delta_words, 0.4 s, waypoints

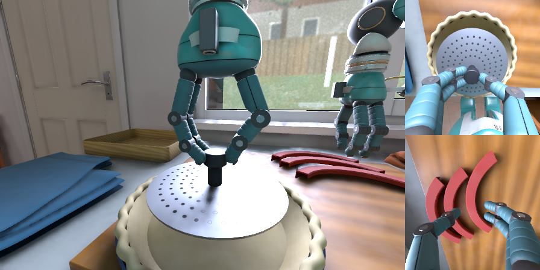R 319 91 325, 0 100 0, -32 0 -95, 43, tips 0 -30 146, 12 30 147, -12 29 147. L 17 57 184, 1 100 0, 95 -1 -30, 19, tips 0 19 145, 12 -18 146, -12 -17 146. Base. Camera 176, 0 20 98, 100 0 0

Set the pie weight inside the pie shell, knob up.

R right 0 open 1t500499500i500500500m500500500 L down 25 away 1 tipaway 0 close 15t500483492i500513495m500514494
